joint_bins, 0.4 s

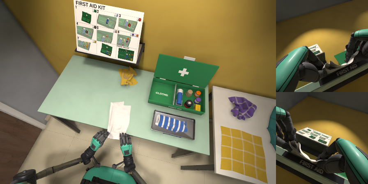R joints 23 32 -74 79 -121 -68 153, 455 -38 8, 88 45 -17, 15 7 99, 0, tips 14 41 125, 22 51 126, 5 53 126, -13 47 121, -28 49 109. L joints 13 34 -63 83 -130 -64 157, 436 58 10, 88 -45 -17, -15 7 -99, 0, tips 13 -39 125, 17 -53 126, 4 -51 126, -12 -47 122, -28 -49 109. Torso joints 270. Base. Camera 271 -148 1019, 48 7 -87, 23 -97 5

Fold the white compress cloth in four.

124 147 135 167 144 148 112 0 128 128 128 128 128 128 128 128 128 128 128 128 128 128 128 127 143 137 160 145 152 117 0 128 128 128 128 128 128 128 128 128 128 128 128 128 128 128 128 128 128 128
